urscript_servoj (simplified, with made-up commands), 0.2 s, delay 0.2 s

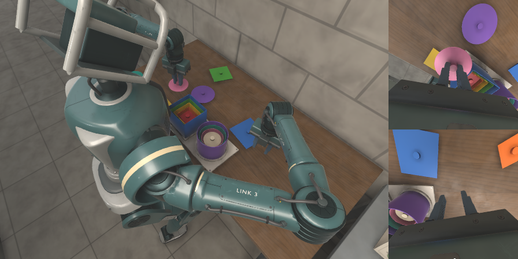R joints 101 49 -107 111 -86 79 37, 424 -204 122, -1 0 -100, 40 -92 -1, 37. L joints 86 68 -82 138 -89 94 -78, 305 236 156, 0 1 -100, 52 -85 0, 17. Torso joints 376. Base. Camera 30 -425 811, 26 50 -83, 87 -49 -2
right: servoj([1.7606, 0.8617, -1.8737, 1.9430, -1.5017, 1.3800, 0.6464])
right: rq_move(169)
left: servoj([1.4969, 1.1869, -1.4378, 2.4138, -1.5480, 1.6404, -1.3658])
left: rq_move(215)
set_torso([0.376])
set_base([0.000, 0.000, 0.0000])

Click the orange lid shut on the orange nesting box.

right: servoj([1.7147, 0.9037, -1.8998, 1.6547, -1.4969, 1.3504, 0.1834])
left: servoj([1.5338, 0.7659, -1.4235, 2.3441, -1.5084, 1.6767, -1.1498])
left: rq_move(227)
set_base([0.000, 0.000, -0.0001])
